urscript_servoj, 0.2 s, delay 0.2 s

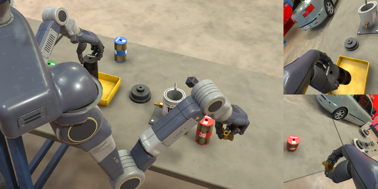R joints 9 28 6 101 2 -92 -7, 531 -286 244, 0 0 -100, 99 -12 0, 14, tips 15 32 124, 23 60 125, 6 61 125, -10 43 56, -22 42 51. L joints 15 12 19 104 21 -88 -39, 450 335 164, 0 0 -100, -99 16 0, 48, tips 15 -15 124, 21 -78 125, 4 -78 125, -13 -71 122, -28 -74 109. Torso joints 680. Base. Camera -201 -782 1145, 47 57 -67, 79 -61 4
servoj([0.1540, 0.4899, 0.0963, 1.7684, 0.0393, -1.6126, -0.1229]) # right
rq_move(219) # right
set_thumb([0.015, 0.032, 0.124]) # right
set_index([0.023, 0.060, 0.125]) # right
set_middle([0.006, 0.061, 0.125]) # right
set_ring([-0.010, 0.043, 0.056]) # right
set_little([-0.022, 0.042, 0.051]) # right
servoj([0.2596, 0.2157, 0.3333, 1.8189, 0.3626, -1.5323, -0.6821]) # left
rq_move(127) # left
set_thumb([0.015, -0.015, 0.124]) # left
set_index([0.021, -0.078, 0.125]) # left
set_middle([0.004, -0.078, 0.125]) # left
set_ring([-0.013, -0.071, 0.122]) # left
set_little([-0.028, -0.074, 0.109]) # left
set_torso([0.680])
set_base([0.000, 0.000, 0.0000])

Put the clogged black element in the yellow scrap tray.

rq_move(255) # right
set_thumb([0.014, 0.044, 0.120]) # right
set_index([0.023, 0.055, 0.124]) # right
set_middle([0.006, 0.055, 0.122]) # right
set_ring([-0.010, 0.044, 0.055]) # right
set_little([-0.021, 0.041, 0.051]) # right
servoj([0.2551, 0.1836, 0.3331, 1.7875, 0.3720, -1.4720, -0.6983]) # left
rq_move(165) # left
set_thumb([0.016, -0.035, 0.121]) # left
set_index([0.020, -0.066, 0.123]) # left
set_middle([0.005, -0.070, 0.123]) # left
